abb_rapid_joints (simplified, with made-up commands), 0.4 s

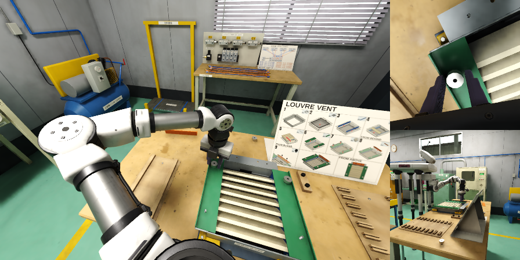R joints -53 108 86 126 73 83 -46, 614 -79 85, 0 0 -100, -45 -89 0, 33. Torso joints 547. Base. Head 0 39. Camera 255 0 550, 78 0 -63, 0 -100 0
MoveAbsJ [-53.3,108.4,85.7,125.8,72.5,82.7,-45.5], v10, fine, tool0;
g_MoveTo 33.2;
Set_torso [546.8];
Set_base [0.0,0.0,0.0];
Set_head [0.0,39.0];

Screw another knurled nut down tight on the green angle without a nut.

MoveAbsJ [-53.2,109.2,86.3,125.8,72.1,81.8,-101.7], v10, fine, tool0;
Set_base [-0.1,0.1,0.0];
